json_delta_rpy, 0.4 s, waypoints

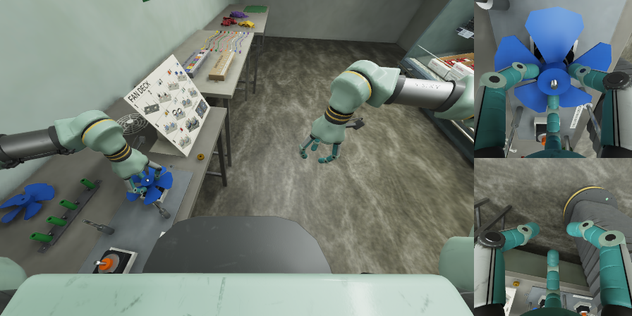R 442 -259 175, 0 0 -100, -94 35 0, 43, tips 0 -29 146, 26 15 146, -26 15 146. L 382 319 97, 1 -3 -100, 42 -91 3, 45, tips 0 32 146, 26 -15 146, -26 -15 146. Base. Head 0 52. Camera 101 1 587, 62 0 -79, 0 -100 0

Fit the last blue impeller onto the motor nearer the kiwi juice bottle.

{"right": {"position": {"x": -0.1, "y": 0.1, "z": 0.1}, "thumb": {"thumb_x": 0.0, "thumb_y": -0.5, "thumb_z": -0.4}, "index": {"index_x": 0.2, "index_y": 0.3, "index_z": -0.2}, "middle": {"middle_x": -0.1, "middle_y": 0.1, "middle_z": 0.6}}, "left": {"position": {"x": 0.3, "y": -0.1, "z": 5.1}, "rotation": {"roll": 0.1, "pitch": 0.1, "yaw": 0.1}, "grip": 0.42, "thumb": {"thumb_x": 0.0, "thumb_y": 6.1, "thumb_z": 0.0}, "index": {"index_x": 6.0, "index_y": -3.9, "index_z": -0.1}, "middle": {"middle_x": -6.9, "middle_y": -3.6, "middle_z": 0.0}}, "base": {"forward": -0.1, "left": 0.0, "turn_left": 0.0}}
